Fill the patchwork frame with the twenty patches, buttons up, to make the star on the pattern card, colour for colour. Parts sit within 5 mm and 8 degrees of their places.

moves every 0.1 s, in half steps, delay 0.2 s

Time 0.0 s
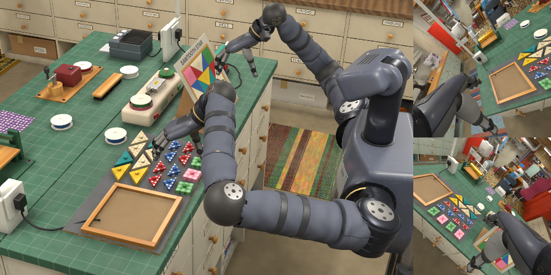C534 R528716667500600500401500516096t515488623i521606624m504606625r487607622l472604602e605724681 L486723565500600500599500484096t515512623i521394624m504394625r487393622l472396602e512695481

hold
B500500504
B500500515
B500500530
R498500496 L499500494 B500500545
R496498495 L498500493 B500500557
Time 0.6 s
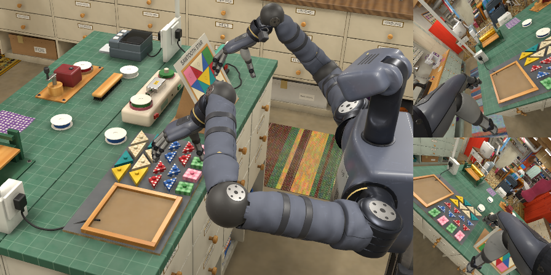C534 R523717664500600500401500512096t515488623i521606624m504606625r487607622l472604602e600724680 L485723560500600500599500488096t515512623i521394624m504394625r487393622l472396602e514695477

R496498495 B500500566
L500500497 B500500571
R500500497 L501500498 B500500574
B500500574
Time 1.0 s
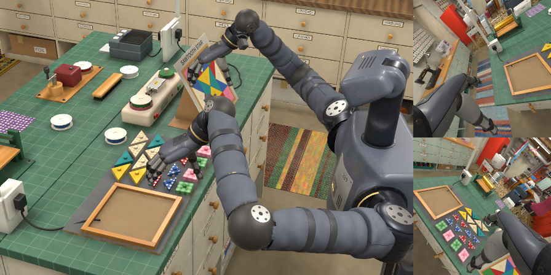C534 R501716644500600500400500494096t515488623i521606624m504606625r487607622l472604602e573725674 L483723534500600500600500506096t515512623i521394624m504394625r487393622l472396602e528695459

B500500570
B500500562
B500500552
R502500504 B500500540
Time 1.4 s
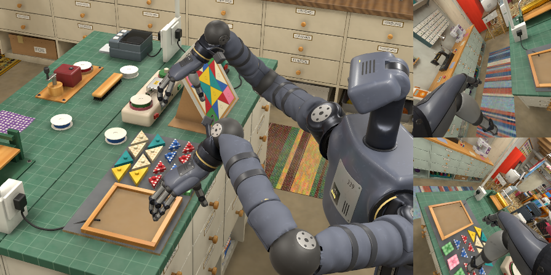C534 R482716617500600500404500473096t515488623i521606624m504606625r487607622l472604602e546725662 L488723506500600500596500527096t515512623i521394624m504394625r487393622l472396602e547695442

B500500526
R502500504 L499498504
R502500504
L499500504
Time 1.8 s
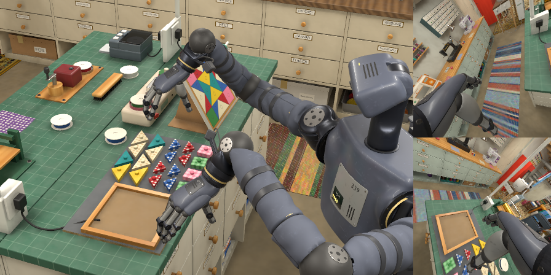C534 R476716605500600500406500465096t515488623i521606624m504606625r487607622l472604602e537725656 L491723495500600501594500535096t515512623i521394624m504394625r487393622l472396602e555695436

R500500503
hold
hold
hold
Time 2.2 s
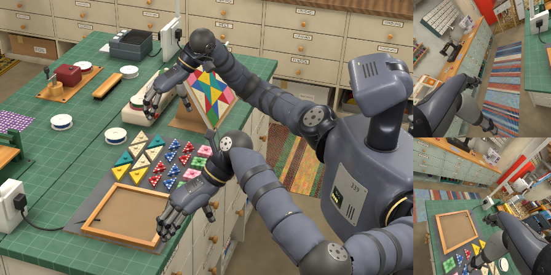C534 R477717607500600500406500466096t515488623i521606624m504606625r487607622l472604602e538724657 L491723496500600500594500534096t515512623i521394624m504394625r487393622l472396602e555695437

hold
hold
Ri499500500m500493500r500499500
Ri497500500m500467494r500480501l501492504
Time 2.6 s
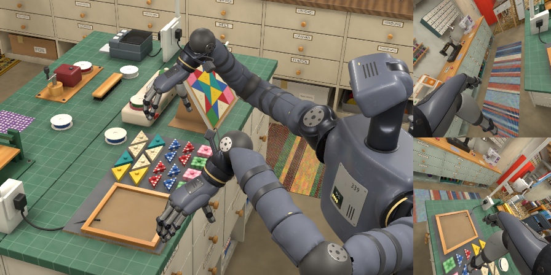C534 R477717607500600500406500466096t515488623i521606624m504606625r487607622l472604602e538724657 L491723496500600500594500534096t515512623i521394624m504394625r487393622l472396602e555695437

Ri495500500m501444473r501448487l503463506
Ri495500500m502448456r502437457l507439486
Rm501470460r502456447l507444457
Rr502484459l505472452
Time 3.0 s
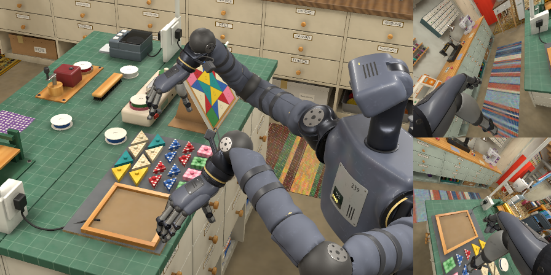C534 R477717607500600500406500466076t515488623i517605624m505552601r488556608l474567608e538724657 L491723496500600500594500534096t515512623i521394624m504394625r487393622l472396602e555695437

Rm501498492r501498486l501496471
Rm501500494r500500498l500501493
Rr500500498l500500498
R503500502t500505502i500489502m500500497r500501496l500500498
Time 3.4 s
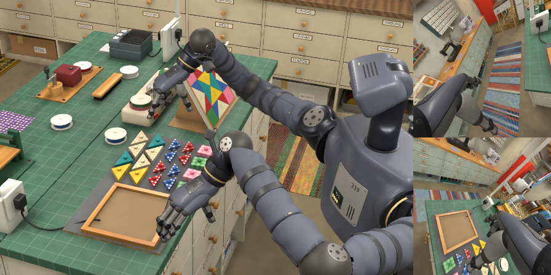C534 R477717607500600500406500466072t515488623i515605624m506543577r490539570l479539562e538724657 L491723496500600500594500534096t515512623i521394624m504394625r487393622l472396602e555695437

R510500513t500512501i500483498e535476523
R516500519t500511501i500484497e558456533
R512498514t500511500i500488489
Rt500509495i501488485
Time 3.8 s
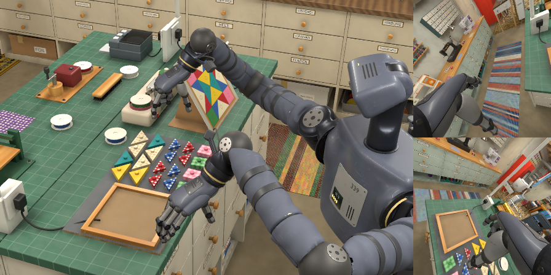C534 R478717609500600500406500466053t515498625i515589623m506544574r490540566l479539560e544720661 L491723496500600500594500534096t515512623i521394624m504394625r487393622l472396602e555695437

Rt500512488i501489487
Rt500512483i501490493
Rt500510486i501491498
Rt501511492i501495499
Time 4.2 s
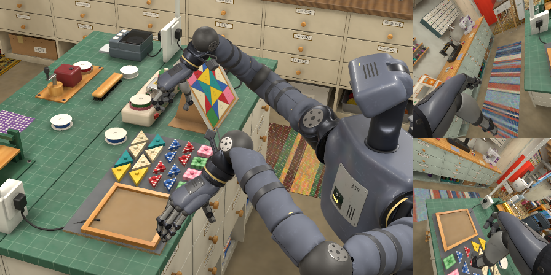C534 R479717609500600500406500466032t516512614i516575608m506543574r490540566l479539560e545719661 L491723496500600500594500534096t515512623i521394624m504394625r487393622l472396602e555695437

R503498502t501511498i500495500
Rt500503499i500496499
Rt500496500i500499500
Rt501500500
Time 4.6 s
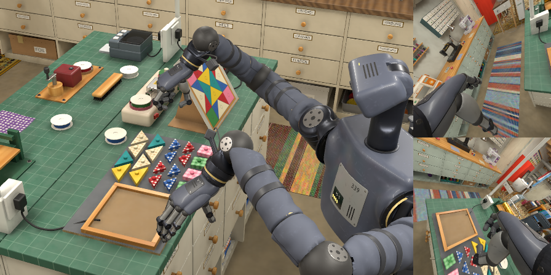C534 R479716610500600500406500466017t516523607i517568608m506543574r490540566l479539560e546718662 L491723496500600500594500534096t515512623i521394624m504394625r487393622l472396602e555695437

Rt501502500i500501501
hold
Rt500503499i500498499
R501502498t501510497i502490496m500500498r500500498l500500498
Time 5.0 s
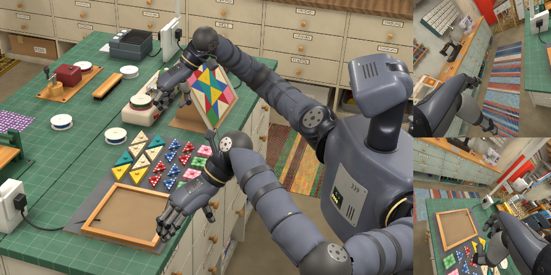C534 R479716610500600500406500466017t517523606i517568608m506543574r490540566l479539560e546718662 L491723496500600500594500534096t515512623i521394624m504394625r487393622l472396602e555695437

R498504499502500501500t500502500i500499500m500500501r500499500l501500500
R497510498504498501500t500504499i500497499m500500499r500500499l500500499e509492504
R496514499506498502500t500497502i499505502m500500501r500500501l500500501
R496520499508498503500t500498501
R496526502508498503500e524482511
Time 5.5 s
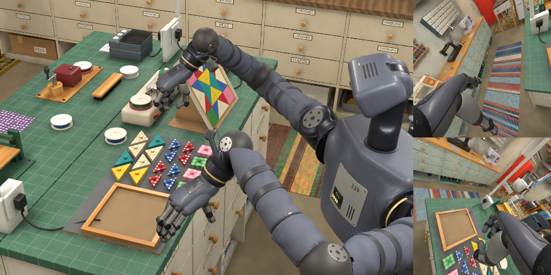C534 R478718609500600502406500465010t517529605i518564606m506543574r490540565l479539559e548717662 L491723496500600500594500534096t515512623i521394624m504394625r487393622l472396602e555695437

R497532508508498503500e528480513
R499540512506498502500e533484512 Le500500500
R501544516504498501500e538486513
R504550518504498501500e542486514
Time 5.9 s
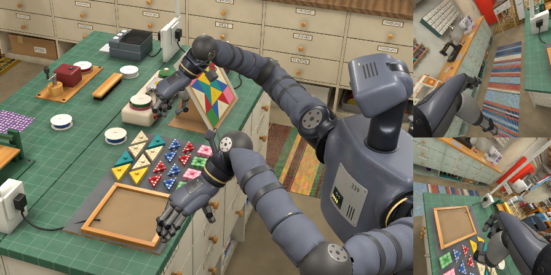C534 R477724610498600508407501464014t517526606i517567608m506543574r490540566l479539560e553713665 L491723496500600500594500534096t515512623i521394624m504394625r487393622l472396602e555695437

R509558522e545492513
R512558521500500500500e546496512
R514560521497500498500e546502512
R517560520494500498500e546504509
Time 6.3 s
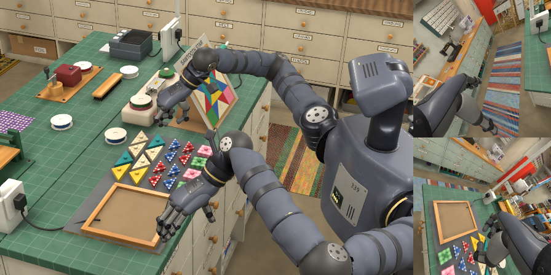C534 R478735615497599510407501463014t517526606i517567608m506543574r490540566l479539560e563711667 L491723496500600500594500534096t515512623i521394624m504394625r487393622l472396602e555695437

R518558519494502498500e546506509
R521556516494502498500e540512507
R520548510491500498500e538510506
R518540506491500498500e528510503
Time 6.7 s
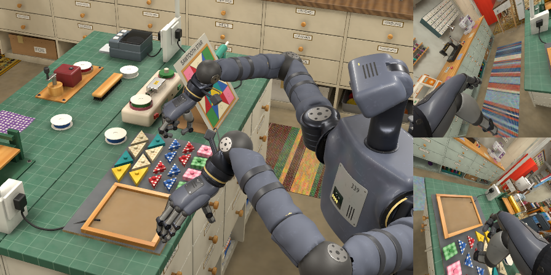C534 R482748619499600507407501463014t517526606i517567608m506543574r490540566l479539560e572713669 L491723496500600500594500534096t515512623i521394624m504394625r487393622l472396602e555695437

R518534503494502498500e523508502
R512524501496500499500e514508501
R507514500497500500500e512508501
R503506500
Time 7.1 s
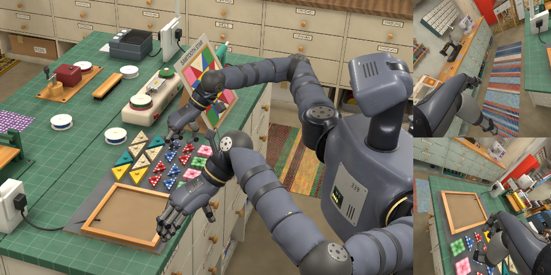C534 R486756620500600501407500464014t517526606i517567608m506543574r490540566l479539560e577715670 L491723496500600500594500534096t515512623i521394624m504394625r487393622l472396602e555695437

hold
hold
hold
hold
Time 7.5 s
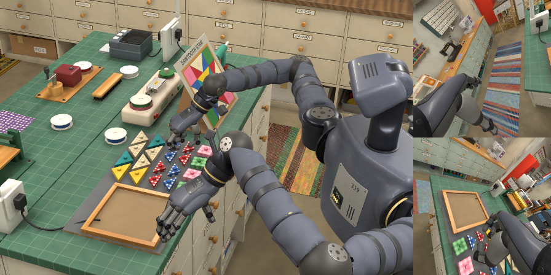C534 R486758620500600500407500464014t517526606i517567608m506543574r490540566l479539560e577715670 L491723496500600500594500534096t515512623i521394624m504394625r487393622l472396602e555695437

hold
hold
R498500499
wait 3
R502516501
R500536500
R500566500
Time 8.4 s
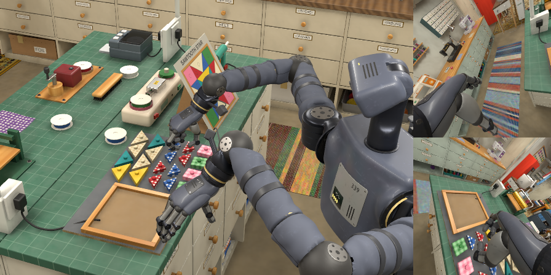C534 R486758619500600500407500463014t517526606i517567608m506543574r490540566l479539560e577715670 L491723496500600500594500534096t515512623i521394624m504394625r487393622l472396602e555695437

R500592500
R501604498
R501600498
R502578501e481506498
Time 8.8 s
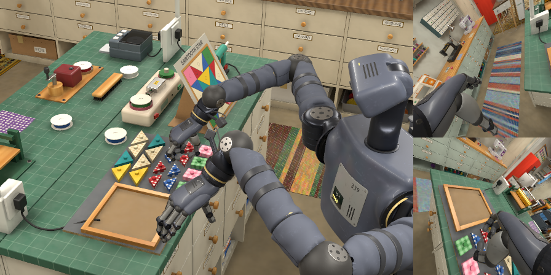C534 R486774620500600500407500463014t517526606i517567608m506543574r490540566l479539560e576714670 L491723496500600500594500534096t515512623i521394624m504394625r487393622l472396602e555695437

R502550501e490508500
R500524500
R501508498500500500500
hold
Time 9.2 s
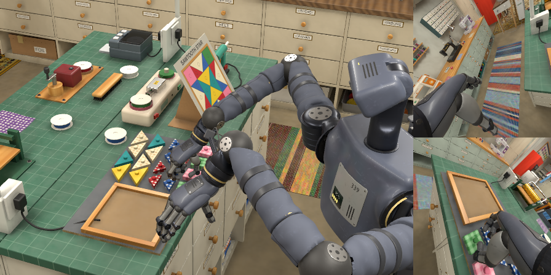C534 R486788620500600500407500463014t517526606i517567608m506543574r490540566l479539560e573715669 L491723496500600500594500534096t515512623i521394624m504394625r487393622l472396602e555695437

R500498500
hold
R499504504
R499508504
R499510504
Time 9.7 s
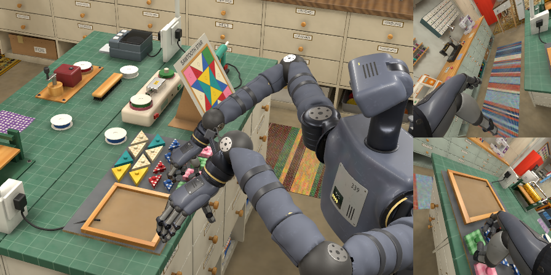C534 R486789620500600500407500463014t517526606i517567608m506543574r490540566l479539560e573715669 L491723496500600500594500534096t515512623i521394624m504394625r487393622l472396602e555695437

R499510504
R499510502
R500510500
R501512498
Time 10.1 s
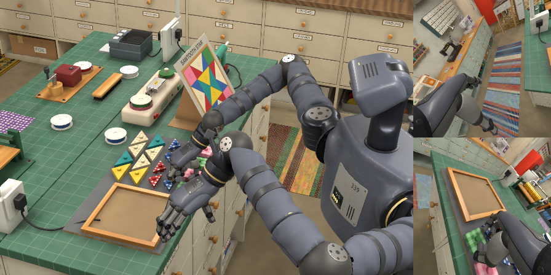C534 R486791621500600500407500463014t517526606i517567608m506543574r490540566l479539560e572715669 L491723496500600500594500534096t515512623i521394624m504394625r487393622l472396602e555695437

R501512498
R500510500
R500510500
R500508500
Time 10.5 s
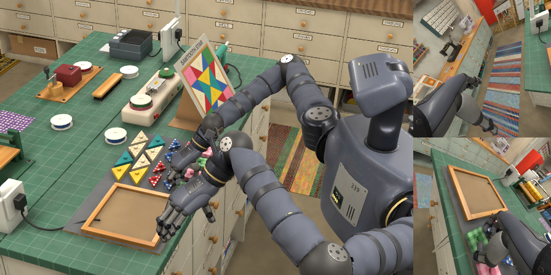C534 R486794620500600500407500463014t517526606i517567608m506543574r490540566l479539560e571715669 L491723496500600500594500534096t515512623i521394624m504394625r487393622l472396602e555695437

R500508500
R500506500
R500506500
R500506500
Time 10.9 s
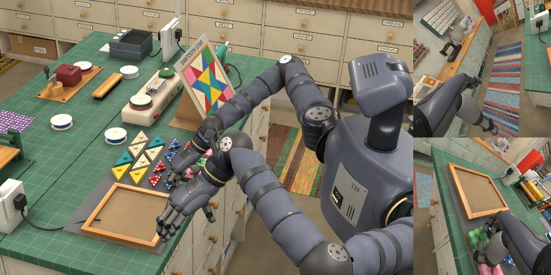C534 R486795620500600500407500463014t517526606i517567608m506543574r490540566l479539560e570715669 L491723496500600500594500534096t515512623i521394624m504394625r487393622l472396602e555695437

R500506500
R500508500
R502510501i500501501
R500500500
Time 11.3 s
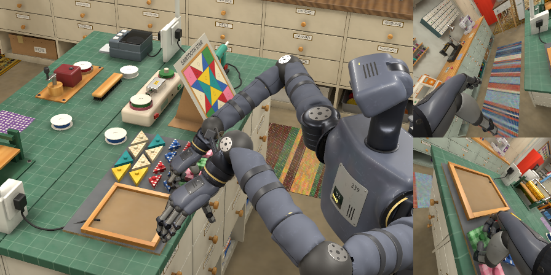C534 R486796620500600500407500463014t517526606i518567607m506543574r490540566l479539560e570715669 L491723496500600500594500534096t515512623i521394624m504394625r487393622l472396602e555695437

hold
Ri499501501
hold
Ri499502501
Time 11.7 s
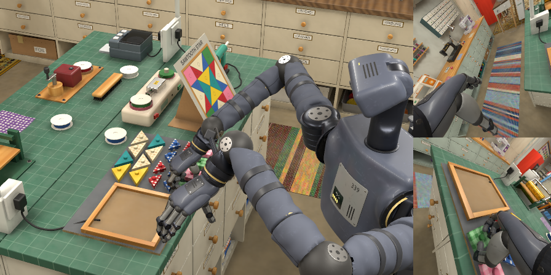C534 R486796620500600500407500463014t517526606i518567607m506543574r490540566l479539560e570715669 L491723496500600500594500534096t515512623i521394624m504394625r487393622l472396602e555695437

hold
R502502501t500504500i500497501
Rt500505500i500495500
hold
Rt500503500i501495500
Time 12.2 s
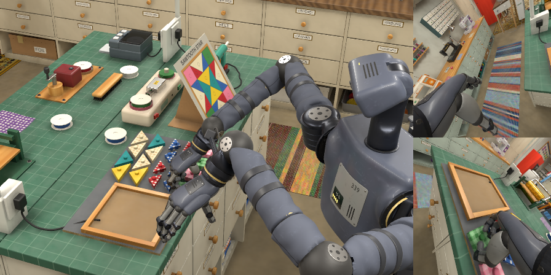C534 R486796620500600500407500463010t517529606i517565608m506543574r490540566l479539560e570715669 L491723496500600500594500534096t515512623i521394624m504394625r487393622l472396602e555695437

R502502501i500495500
hold
Rt500502500i500496501
Rt500503500i500500501
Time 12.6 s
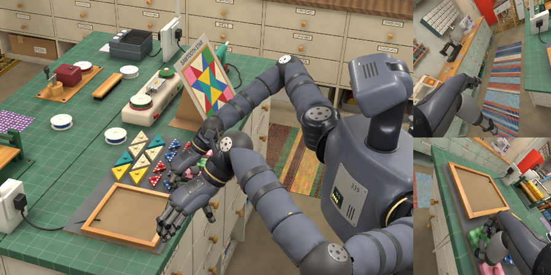C534 R486796620500600500407500463004t517532607i518559608m506543574r490540566l479539560e570715669 L491723496500600500594500534096t515512623i521394624m504394625r487393622l472396602e555695437

Rt500499500i500499500
Rt501502498i501497498m500500499r500500499l500500499
Rt501506496i501493496m500500497r500500497l501500497
R499498502t501509496i502492496
R502482501m500500497r500500497
R500462497i502491497m500500497r500500497l501501497
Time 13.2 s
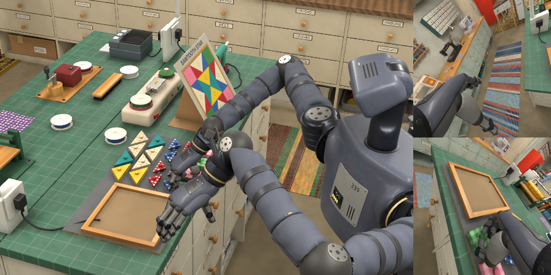C534 R486796621500600500407500463002t518534605i519558607m506543572r490540564l479539557e570715669 L491723496500600500594500534096t515512623i521394624m504394625r487393622l472396602e555695437

R492450484t501508497i501491496m500500497
R482450464500502500500m500500497r500500497
R468464436t501509496m500500497r500500497l500500498
R456478412498504499500
